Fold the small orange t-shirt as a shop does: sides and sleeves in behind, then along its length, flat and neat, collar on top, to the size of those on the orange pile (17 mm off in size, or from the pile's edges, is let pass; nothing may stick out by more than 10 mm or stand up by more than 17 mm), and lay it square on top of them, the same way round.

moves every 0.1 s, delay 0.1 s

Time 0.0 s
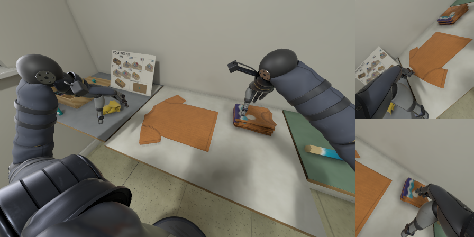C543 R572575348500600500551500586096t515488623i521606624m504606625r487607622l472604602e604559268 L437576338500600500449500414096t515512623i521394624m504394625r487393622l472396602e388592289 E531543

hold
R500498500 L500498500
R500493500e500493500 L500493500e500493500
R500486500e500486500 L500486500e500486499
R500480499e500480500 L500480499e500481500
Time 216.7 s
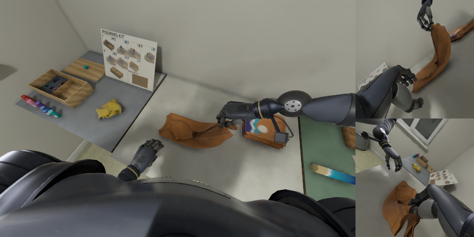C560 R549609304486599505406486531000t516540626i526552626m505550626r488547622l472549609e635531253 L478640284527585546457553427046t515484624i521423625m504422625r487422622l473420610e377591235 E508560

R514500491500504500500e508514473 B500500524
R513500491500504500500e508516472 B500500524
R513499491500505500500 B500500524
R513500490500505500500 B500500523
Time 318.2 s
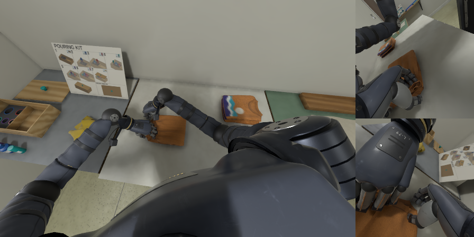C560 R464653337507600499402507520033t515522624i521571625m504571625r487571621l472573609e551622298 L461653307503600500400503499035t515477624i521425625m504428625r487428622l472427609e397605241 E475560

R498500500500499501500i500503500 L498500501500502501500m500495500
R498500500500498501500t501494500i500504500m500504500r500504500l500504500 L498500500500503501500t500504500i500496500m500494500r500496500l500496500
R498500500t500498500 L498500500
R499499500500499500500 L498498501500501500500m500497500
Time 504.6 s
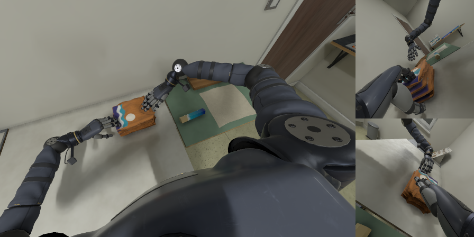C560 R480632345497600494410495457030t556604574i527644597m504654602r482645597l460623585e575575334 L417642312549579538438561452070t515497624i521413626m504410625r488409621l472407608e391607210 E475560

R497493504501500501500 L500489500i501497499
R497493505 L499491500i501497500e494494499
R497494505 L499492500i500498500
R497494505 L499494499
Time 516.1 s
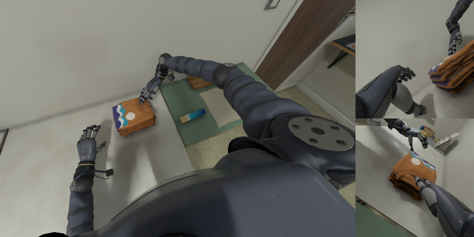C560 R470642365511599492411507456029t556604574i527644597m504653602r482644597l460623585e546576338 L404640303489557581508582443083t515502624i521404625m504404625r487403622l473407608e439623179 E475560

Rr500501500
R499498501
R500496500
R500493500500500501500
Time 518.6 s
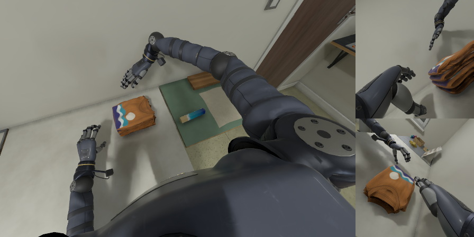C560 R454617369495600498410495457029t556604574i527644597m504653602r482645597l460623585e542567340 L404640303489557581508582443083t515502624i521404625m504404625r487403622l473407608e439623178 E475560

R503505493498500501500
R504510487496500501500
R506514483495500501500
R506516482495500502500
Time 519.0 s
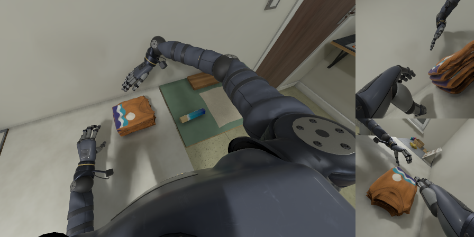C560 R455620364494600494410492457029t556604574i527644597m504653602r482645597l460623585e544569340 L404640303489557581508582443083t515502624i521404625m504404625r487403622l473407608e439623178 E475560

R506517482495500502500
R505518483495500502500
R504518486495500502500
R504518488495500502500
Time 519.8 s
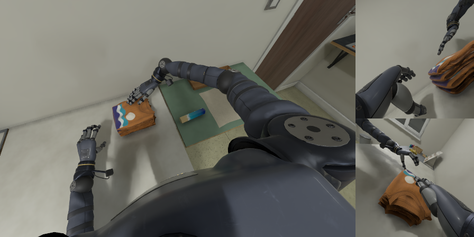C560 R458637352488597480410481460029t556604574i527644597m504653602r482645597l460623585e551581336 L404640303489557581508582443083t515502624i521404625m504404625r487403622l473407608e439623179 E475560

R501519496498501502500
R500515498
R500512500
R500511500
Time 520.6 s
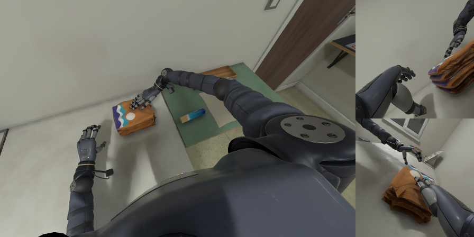C560 R459647351486596477411477461029t556604574i527644597m504654601r482646597l460623585e549588333 L404640303489557581508582443083t515502624i521404625m504404625r487403622l473407608e439623178 E475560

R499501501
R499501503r500498501
R498501504m500499501
R498500504
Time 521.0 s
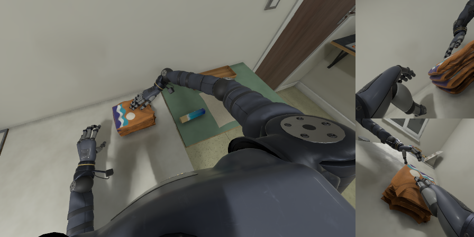C560 R458648352485596477411477461030t556604574i527644597m505654601r483645597l460623585e548588333 L404640303489557581508582443083t515502624i521404625m504404625r487403622l473407608e439623179 E475560

R499500504m499499502r500499501
R498501504
R498501503
R499500503499500499500m498498502
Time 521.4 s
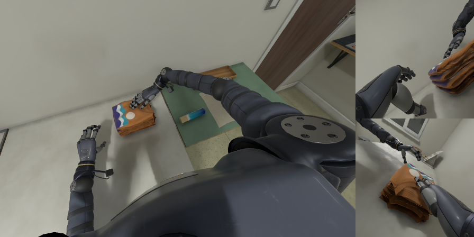C560 R457648353485596477411477461030t556604574i527644597m505654601r483644597l460623585e546588333 L404640303489557581508582443083t515502624i521404625m504404625r487403622l473407608e439623179 E475560

R499500503m498499501r499500501
Rm498498501
Rm498498502r498500501
hold
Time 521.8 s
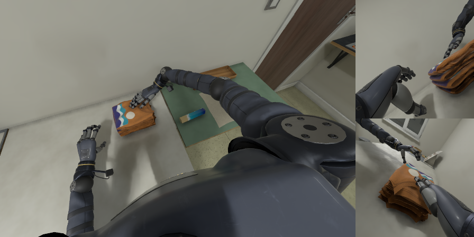C560 R457648354486596476411477461029t556604574i527644597m505654601r482645598l460623585e545587333 L404640303489557581508582443083t515502624i521404625m504404625r487403622l473407608e439623179 E475560

Rm498498502
Rm498498502
R500499500
R500497500
R500493501501500499500
R500490501
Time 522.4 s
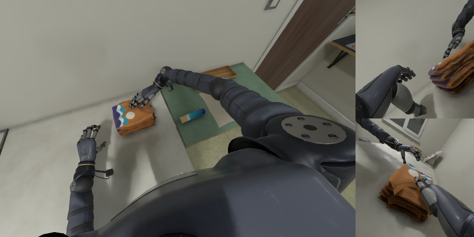C560 R457647354486596476411477461029t556604574i527644597m504653602r482645598l460623585e545587333 L404640303489557581508582443083t515502624i521404625m504404625r487403622l473407608e439623179 E475560

R500487501501500498500r501500499
R500486501502500498500m500501500
R499485501502500499500m501501499
R500485501502500499500
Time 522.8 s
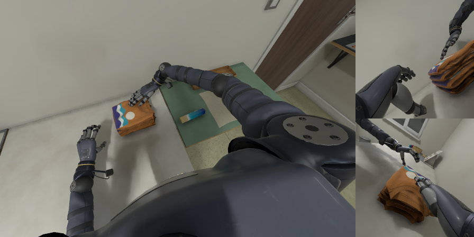C560 R457641355488597479410480460029t556604574i527644597m503653602r482644598l460623585e547583335 L404640303489557581508582443083t515502624i521404625m504404625r487403622l473407608e439623178 E475560

R500484503502500499500m501502498
R499484505503500499500m501503497
R498484506503499498500
R497483508503499498500m500502497
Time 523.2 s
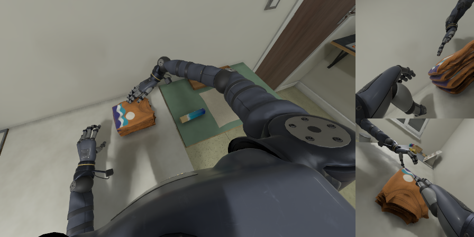C560 R457634356490598483410484459030t556604574i527644597m504654602r482645597l460623585e548579337 L404640303489557581508582443083t515502624i521404625m504404625r487403622l473407608e439623178 E475560

R496482509504500499500m500501499
R497482511504500499500m500499500
R497482513505500498500
R496481514505500498500m500499501
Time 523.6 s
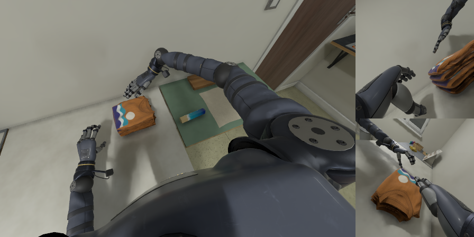C560 R456627360492599488410487458030t556604574i527644597m504655601r482645597l460623585e546575338 L404640303489557581508582443083t515502624i521404625m504404625r487403622l473407608e439623179 E475560

R496481514505500498500
R496483513505500499500
R496487510504500499500
R498491507
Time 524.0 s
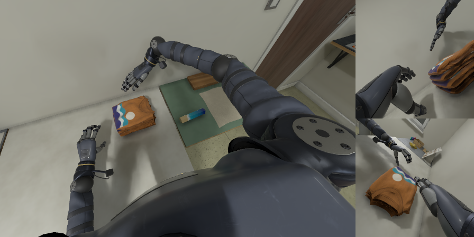C560 R454619367494600495410493457030t556604574i527644597m504654602r482645597l460623585e543569340 L404641303489557581508582443083t515502624i521404625m504404625r487403622l473407608e439623178 E475560

R499496503501500500500
R500498501501500500500
hold
hold
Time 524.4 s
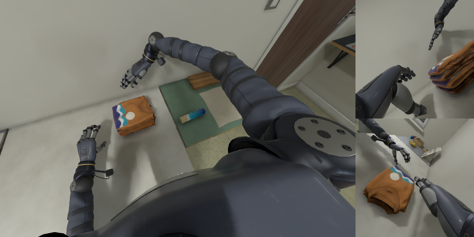C560 R453617369495600498410494457029t556604574i527644597m504654602r482645597l460623585e542567340 L404641303489557581508582443083t515502624i521404625m504404625r487403622l473407608e439623178 E475560

R504500499 L499498498t500501500l499496498
R509499498 L497497496t500502500i500498500m500498500r500498500l499495498
R516497497499501501500 L494495492499501500500
R522495497499501502500 L493492490t500503500i500498500m500497500r500497500l500495498
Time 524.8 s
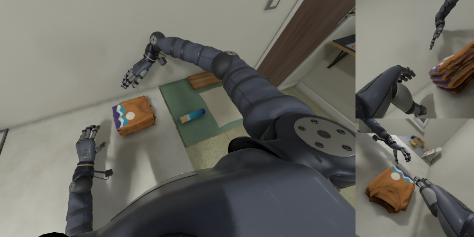C560 R455617368495600498410495457029t556604574i527644597m504654602r482645597l460623585e544567340 L403640303489557581508582443084t515503624i521403625m504404625r487403622l473406607e439623178 E475560

R525495496499501502500 L492491489499501500500i500499500
R526495496499502502500 L491492488499501500500t500502500i500498500m500497500r500498500l500498499e485490487
R526495496499502502500 L490492488499502500500
R525494496499501502500 L490492488t500502500i500497500m500497500r500497500l500498499
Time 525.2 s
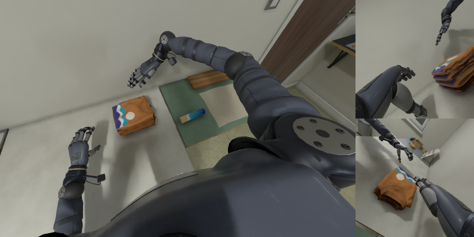C560 R466614367492600497409491460029t556604574i527644597m504654602r482645597l460623585e557568340 L400636298491559580507581442090t515506624i521401625m504401625r487400622l472401605e432619172 E475560

R525495496499501502500 L491491488500501500500r500498500
R526495496498501502500 L491491488499501500500t501503500i500498500m500497501r500497500l500498499
R526495496498501502500 L491492489499501500500
R525495497499502502500 L491492489499501500500t500502499i500498499m500498500r500497500l500498499
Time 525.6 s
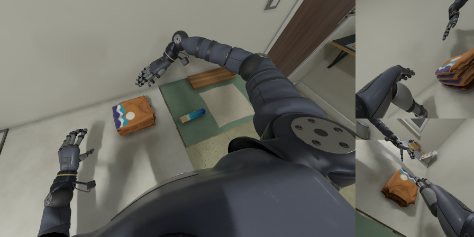C560 R477612365489599495409488461029t556604574i527644597m504654602r482645597l460623585e570568338 L395633292493560580506580441096t515509624i521397625m504398625r487398622l472399604e428614167 E475560

R525495496 L491491488499501500500t500501500
R525495496499501501500 L490491488499501500500t500502499i500498499m500498499r500498500l500498499
R525495496499501502500 L490492488m500498500
R523495496499501502500 L492493489500501500500t500502499i500495498r500499500
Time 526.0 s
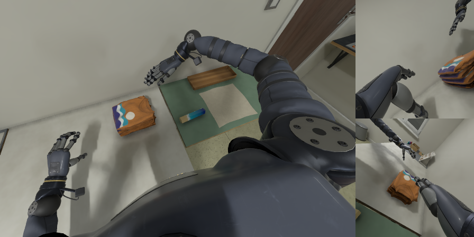C560 R488610364486599495408485464029t556604574i527644597m504654602r482645597l460623585e581567335 L391629287494561579505579439096t515511623i521399626m504396625r487395622l472397603e424610163 E475560

R518497497499501501500 L494494492500501500500t500501500l500499499e493490493
R512498499499501501500 L496496495499501500500t500501500e492492495
Le497497498
R501500500 L499500500
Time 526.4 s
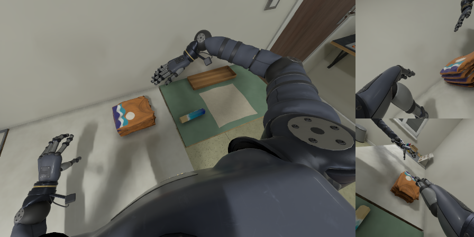C560 R496608362483598494408482465029t556604574i527644597m504654602r482645597l460623585e589566331 L388626283495562579504579439096t515513623i521399626m504394625r487394622l472398603e422607160 E475560

hold
hold
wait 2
Rt512491505i499494506m500497503r500500501
Rt523465521i497487513m500489510r501494507l501499502
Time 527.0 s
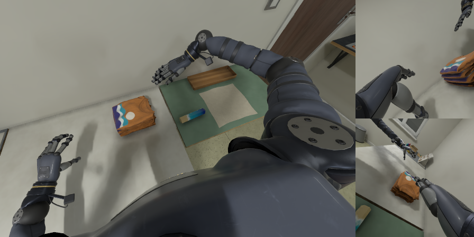C560 R496608362483598494408482465030t556604574i527643597m504654602r482645597l460623585e589566331 L388626283495562579504579438096t515512623i521399626m504394625r487394622l473399604e422606160 E475560

Rt513435539i496473522m500474518r503483515l503497505
Rt477413545i496471521m499466519r504475518l507490511
Rt444418531i497480513m499472512r504476515l510483515
Rt445443512i498490505m500481506r502484508l508486512
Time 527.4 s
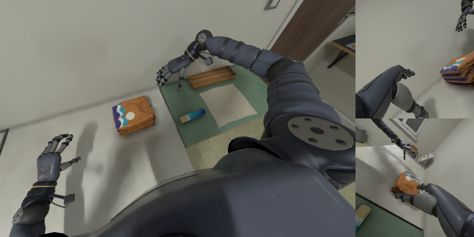C560 R496608362483598494408482465073t563531619i522615620m504623622r486625614l465617592e589566331 L388626283495562579504579438096t515512623i521399626m504394625r487394622l473399604e422606160 E475560

Rt471475500i499493503m500488502r501486506l504492506
Rt489488497m500492501l502496503
Rt494495498
hold
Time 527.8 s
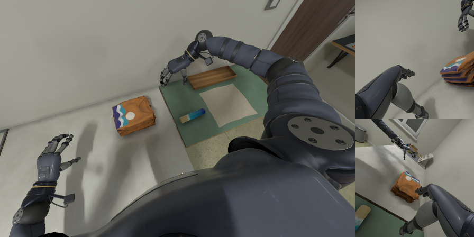C560 R496608362483598494408482465096t520491624i521606624m504607625r487608621l471604603e589566331 L388626283495562579504579438096t515512623i521399626m504394625r487394622l473399604e422606160 E475560

hold
hold
Rl500501500
hold
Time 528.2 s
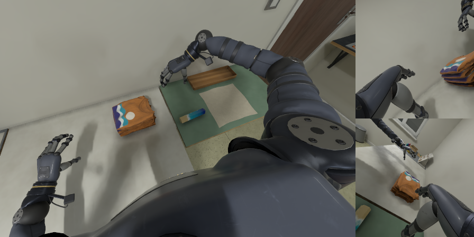C560 R496608362483598494408482465096t515488623i521606624m504607625r487607622l472604602e589566331 L388626283495562579504579438096t515512623i521399626m504394625r487394622l473399604e422606160 E475560

hold
hold
hold
hold
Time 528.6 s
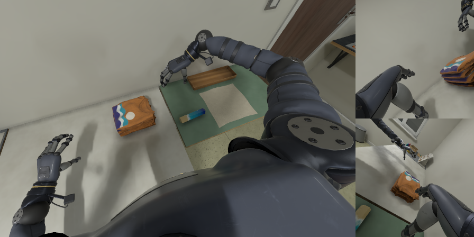C560 R496608362483598494408482465096t515488623i521606624m504607625r487607622l472603603e589566331 L388626283495562579504579438096t515512623i521399626m504394625r487394622l473399604e422606160 E475560

hold
hold
hold
hold
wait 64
done
